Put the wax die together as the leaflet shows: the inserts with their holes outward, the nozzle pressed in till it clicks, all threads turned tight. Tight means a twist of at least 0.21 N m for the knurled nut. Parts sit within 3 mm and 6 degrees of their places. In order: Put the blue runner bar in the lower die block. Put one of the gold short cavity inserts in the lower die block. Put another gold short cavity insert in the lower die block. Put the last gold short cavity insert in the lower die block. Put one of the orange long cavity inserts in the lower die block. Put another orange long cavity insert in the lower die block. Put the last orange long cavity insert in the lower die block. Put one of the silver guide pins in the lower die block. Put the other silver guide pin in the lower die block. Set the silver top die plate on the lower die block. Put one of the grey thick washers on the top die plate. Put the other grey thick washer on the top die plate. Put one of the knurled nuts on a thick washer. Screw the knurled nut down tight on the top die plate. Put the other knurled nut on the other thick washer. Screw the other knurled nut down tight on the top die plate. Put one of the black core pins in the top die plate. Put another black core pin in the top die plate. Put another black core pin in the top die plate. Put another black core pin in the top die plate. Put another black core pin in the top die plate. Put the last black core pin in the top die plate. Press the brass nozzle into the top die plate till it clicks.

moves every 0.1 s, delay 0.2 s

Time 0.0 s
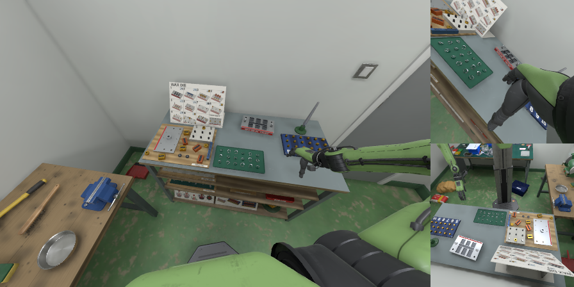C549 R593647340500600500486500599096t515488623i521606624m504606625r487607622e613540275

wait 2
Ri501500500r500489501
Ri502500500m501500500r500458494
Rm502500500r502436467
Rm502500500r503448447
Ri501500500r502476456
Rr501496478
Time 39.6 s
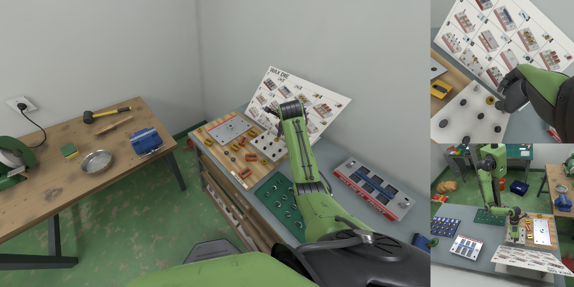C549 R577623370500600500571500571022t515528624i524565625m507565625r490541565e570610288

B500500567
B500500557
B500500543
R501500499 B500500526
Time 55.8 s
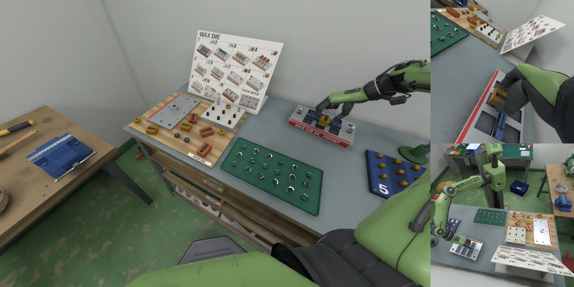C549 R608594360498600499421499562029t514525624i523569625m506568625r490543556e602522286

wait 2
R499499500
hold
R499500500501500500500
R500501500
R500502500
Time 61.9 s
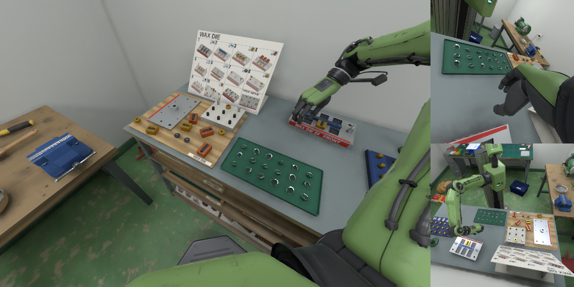C549 R579584351500600500405500468040t515519625i524574625m506574625r490540566e586511298

B500500509
B500500519
B500500530
R498500501 B500500540
B500500549
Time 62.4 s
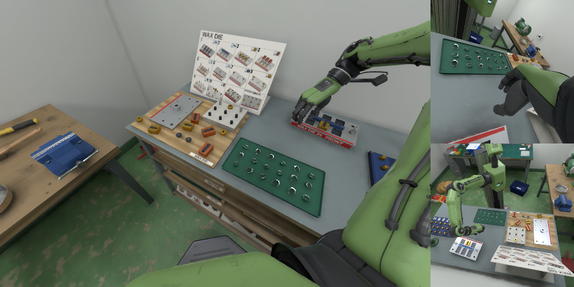C549 R579584351500600500405500468040t515519625i524574625m506574625r490540566e585511299

B500500557
B500500564
R498499500 B500500570
B500500576
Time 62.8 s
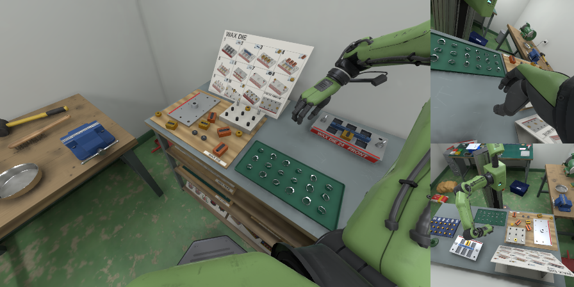C549 R579584351500600500405500468040t515519625i524574625m506574625r490540566e584510300

B500500581
R499500501 B500500584
B500500586
R500500500500499500500 B500500587
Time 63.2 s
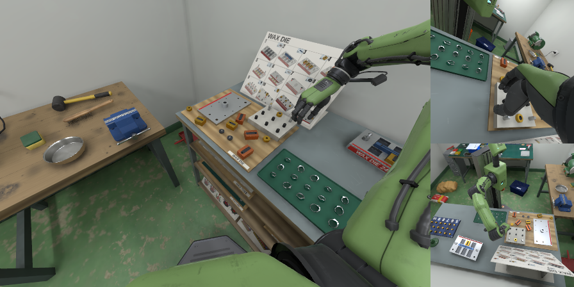C549 R579584351500600500405500468040t515519625i524574625m506574625r490540566e583510301

R500500500 B500500586
R499500500500500500500 B500500584
B500500581
B500500577
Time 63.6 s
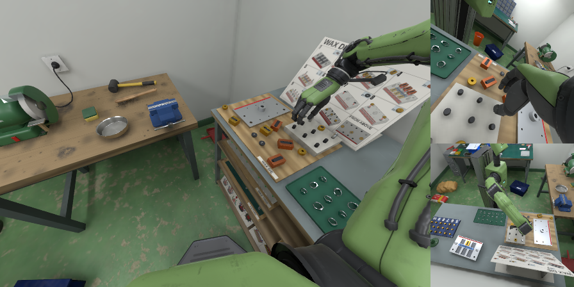C549 R579584351501600500405501467040t515519625i524574625m506574625r490540566e583510301

B500500571
B500500564
R501499500 B500500557
B500500549
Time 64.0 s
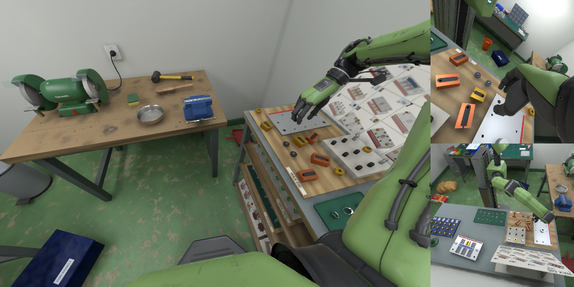C549 R579584351501600500405501468040t515519625i524574625m506574625r490540566e584510300

R501500500 B500500540
B500500529
B500500519
R501500499 B500500509
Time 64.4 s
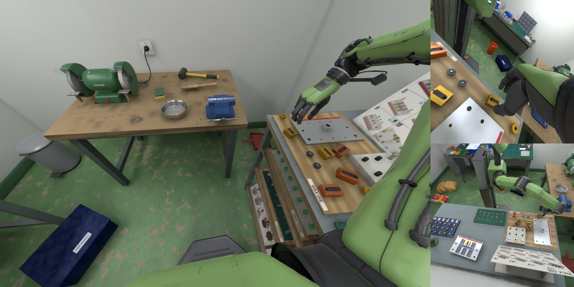C549 R579584351501600500405501468040t515519625i524574625m506574625r490540566e585510299

hold
hold
hold
hold
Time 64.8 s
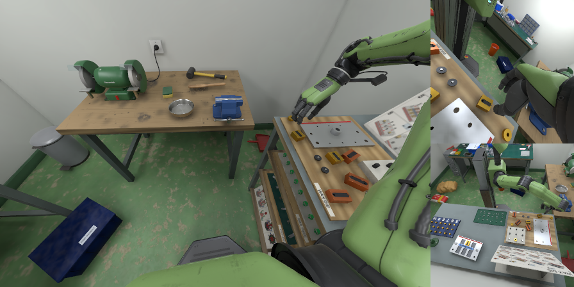C549 R579584351500600500405500468040t515519625i524574625m506574625r490540566e586511298

R501509497500500501500t500498500i500502500m500502500
R502518495499500501500
R504525494499501501500
R503526494
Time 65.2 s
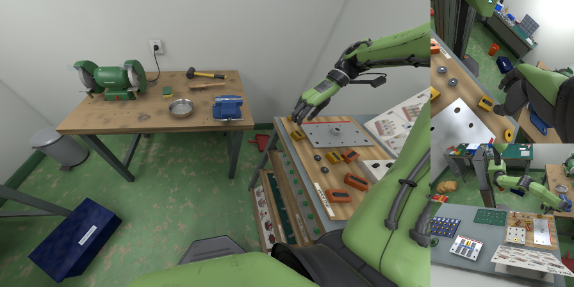C549 R580587350499600500405499468042t515518625i524575625m506575625r490540566e587512298

R501522495
R500515498
R500508500
hold
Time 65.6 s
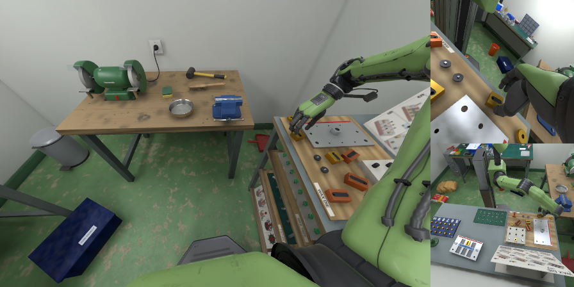C549 R580596348499600499405499469043t515517625i524576625m506576625r490540566e588516299

hold
hold
R499504500
R499509500501500499500
R499512500
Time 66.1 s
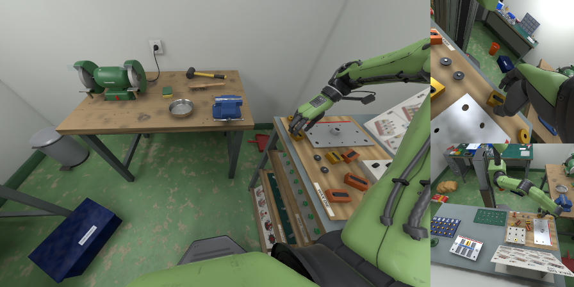C549 R580597348499600499405499469043t515517625i524576625m506576625r490540566e588516299

R500510500501500499500
R500506500
hold
hold
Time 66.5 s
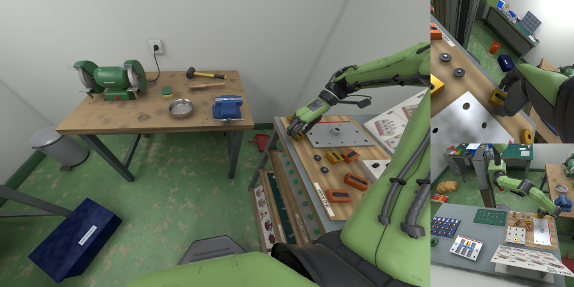C549 R580601348500600501405501468043t515517625i524576625m506576625r490540566e588517300

hold
Rt500506500i500496500m500495500
hold
Rt500506500i500496500m500495500
Rt500505500i500496500m500495500
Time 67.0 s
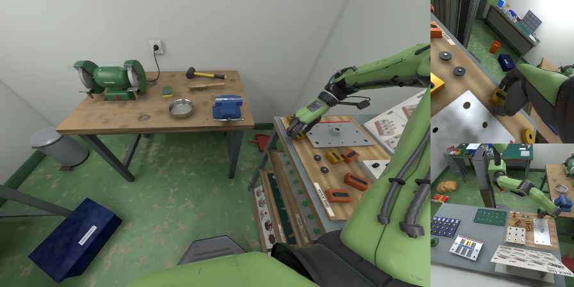C549 R580601348501600501405501468036t515521625i524573625m506573626r490540566e588517300

Rt500505500i500496500m500495500
Rt500499500m500499500
Rt500505499i500499500m500498499
Rt501513497i499496499m500494498r500500498
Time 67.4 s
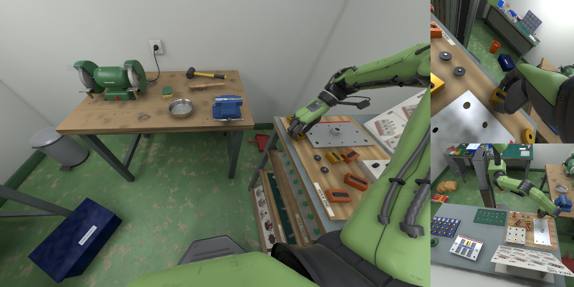C549 R580601348501600501405501468031t515523625i524570625m506569626r490540566e588517300

Rt502521494i499493498m500491496r500500497
Rt502521494i499492498m500490496
Rt502521494i499491498m500489496r500500497
Rr500500497
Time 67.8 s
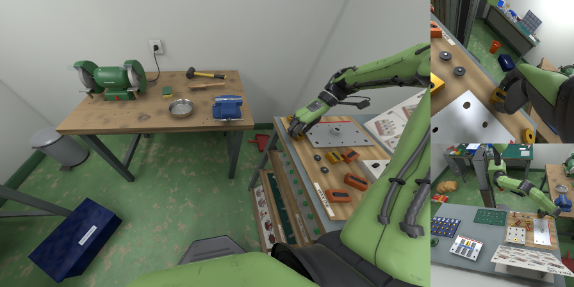C549 R580602348500600501405501468029t515525624i523569625m507569625r490540563e588517300

hold
Rr500501497
hold
R500496500
R500489500499500501500r500501497
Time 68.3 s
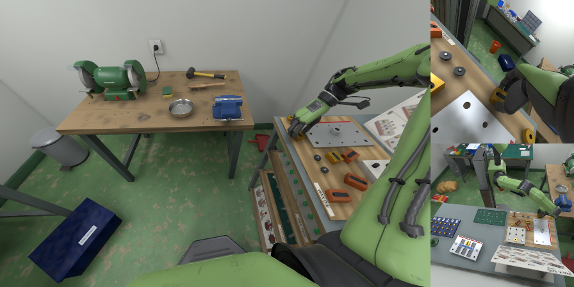C549 R580602348500600501405501468029t515525624i523569625m507569625r490541560e588517300

R501479502499502501500
R504471504499505501500
R508468505500510501500r500501499
R512472507500515500500
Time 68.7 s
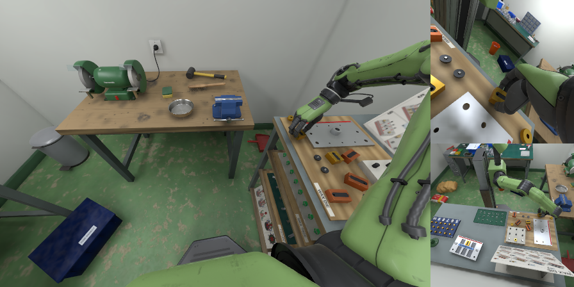C549 R581596349499600500405499470029t515525624i523569625m507569625r490542556e589515298

R515478509501518499500
R516484510500519499500
R517489510500520499500
R517494510500520499500
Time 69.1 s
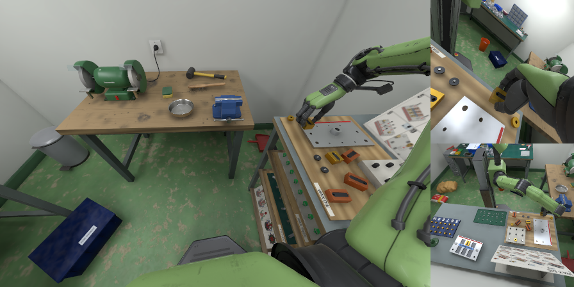C549 R586586352499600500400499491029t515525624i523569625m507569625r490543556e592513293

R517497510501520500500
R517499510500519500500
R516500509500517500500
R513501508500514499500
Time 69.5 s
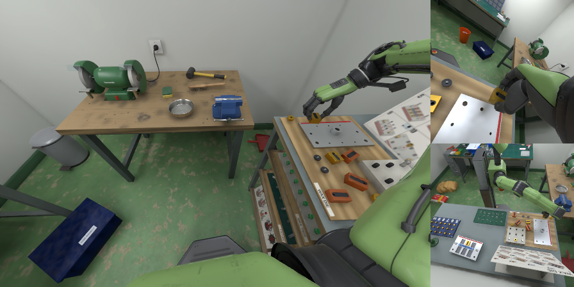C549 R593584356499600500402499519029t515525624i523569625m507569625r490543556e596515290

R510501506500511500500
R507499504500508500500
R504498503500505500500
hold
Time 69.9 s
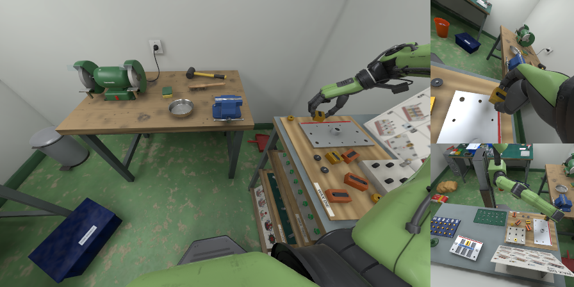C549 R598585359500600500407500537029t515525624i523569625m507569625r490543556e598516289

hold
hold
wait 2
B500500495
B500500486
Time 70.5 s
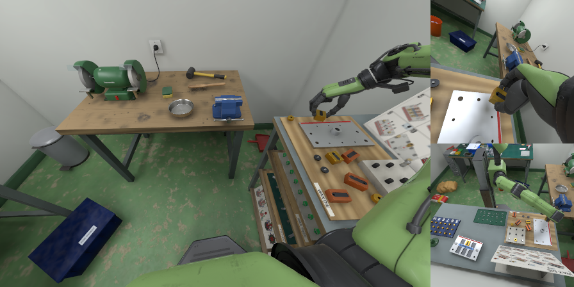C549 R599584359500600500408500540029t515525624i523569625m507569625r490543556e598516289

B500500474
R502499499 B500500464
B500500454
B500500445
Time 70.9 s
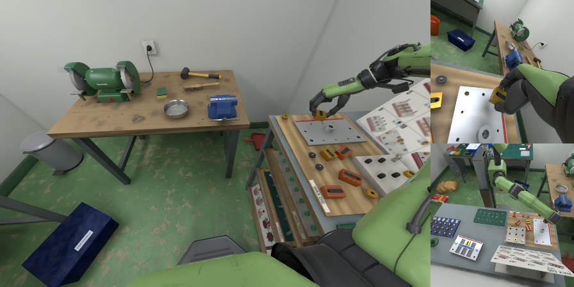C549 R599584359500600500408500540029t515525624i523569625m507569625r490543556e598516289

R500499499 B500500436
B500500430
R501499499500501500500 B500500424
B500500420
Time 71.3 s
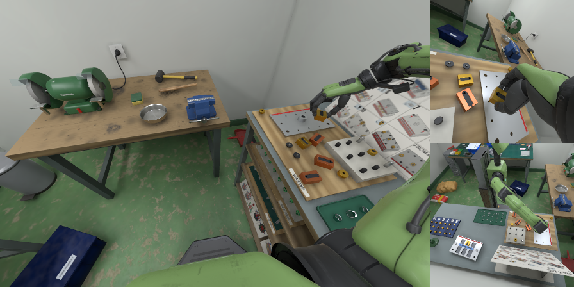C549 R599584359500600499408500540029t515525624i523569625m507569625r490543556e598517289

B500500416
B500500415
B500500414
B500500415
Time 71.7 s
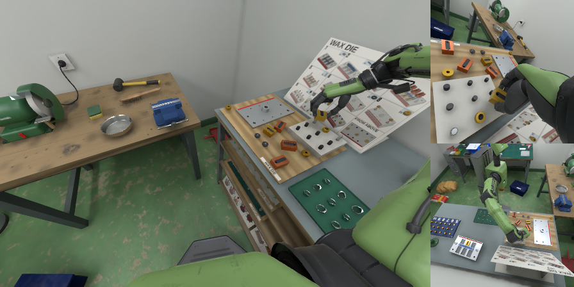C549 R600585359500600499409500541029t515525624i523569625m507569625r490543556e598517289

B500500418
B500500422
B500500427
B500500433
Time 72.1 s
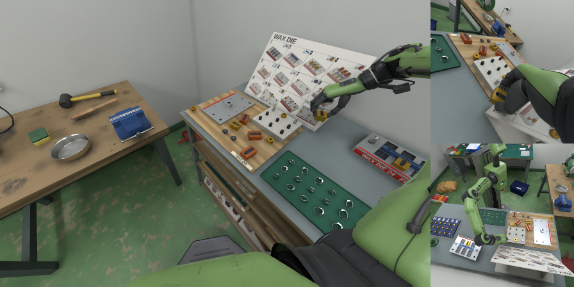C549 R600585359499600499409500541029t515525624i523569625m507569625r490543556e598517289

B500500441
B500500449
R498499500 B500500459
Rt501520494i500491498m499490497 B500500469
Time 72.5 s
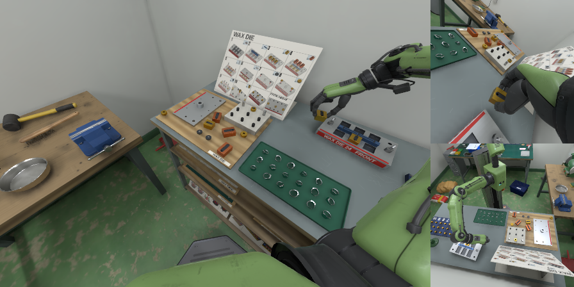C549 R600585359499600499409500541029t515525624i523569625m507569625r490543556e598517289

R498499501 B500500480
R498498501 B500500490
hold
R498499500
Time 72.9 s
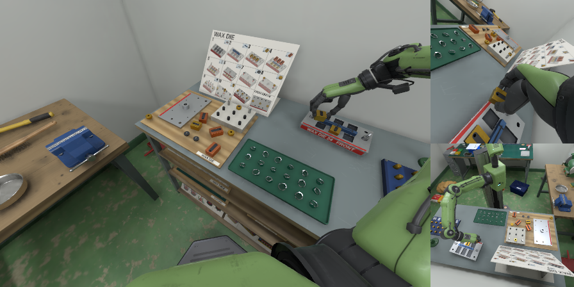C549 R599584359500600500409500541029t515526624i524569625m506569625r490543556e598517289

hold
hold
hold
R503498501500503500500
R507498503500507500500
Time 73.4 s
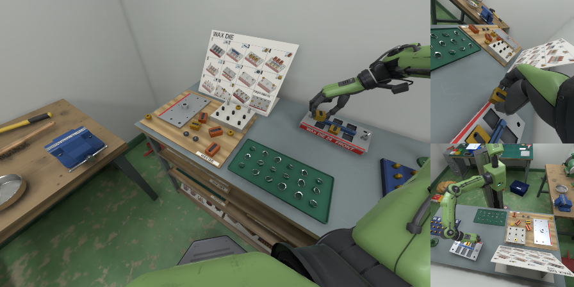C549 R599585359500600499409500541029t515526624i524569625m506569626r490543556e598517289

R510498505500511501500
R512498505500512501500
R511498505499512501500
R510498505499511501500
